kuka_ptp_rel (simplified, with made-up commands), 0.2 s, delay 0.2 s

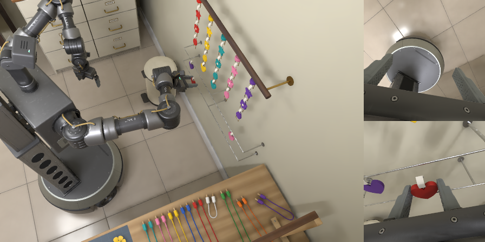R joints 90 35 -96 96 -70 -62 -16, 715 -317 812, 82 -32 -47, -37 -93 0, 45. L joints 115 10 -117 141 -57 -1 -122, 330 121 746, 0 0 -100, 39 -92 0, 110. Torso joints 528. Base. Camera -25 -883 2085, 36 30 -88, 70 -71 4

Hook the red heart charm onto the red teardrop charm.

R: PTP_REL {A1 7.37, A2 -5.19, A3 -6.65, A4 -3.43, A5 0.38, A6 7.01, A7 3.76}
R: GRIP(44.1)
L: PTP_REL {A1 0.04, A2 -0.08, A3 0.04, A4 -0.04, A5 0.00, A6 0.09, A7 0.06}
